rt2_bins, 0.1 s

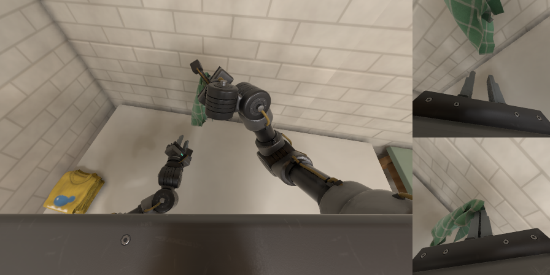R 579 -16 1226, 91 9 -41, 38 -60 70, 2. L 499 106 958, 95 -11 -30, -31 -57 -76, 27. Base. Head 0 57. Camera 120 0 1572, 54 0 -84, 0 -100 0

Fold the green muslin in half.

0 130 130 127 128 128 126 255 126 126 132 117 128 132 192 128 128 128 128 128
